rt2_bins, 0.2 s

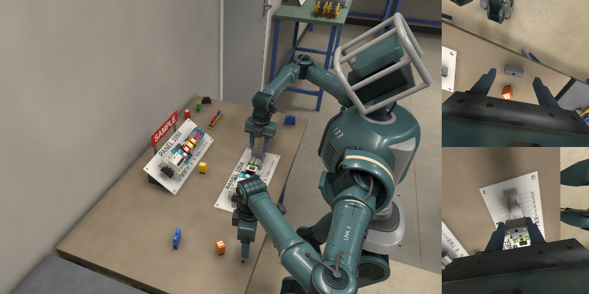R 394 -102 87, 0 -1 -100, -100 3 0, 43. L 295 341 84, -1 0 -100, -17 99 0, 78. Base. Camera 137 962 915, 29 -74 -61, -93 -37 1

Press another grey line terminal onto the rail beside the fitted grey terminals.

0 127 132 124 127 128 133 181 128 128 128 128 128 128 74 128 128 128
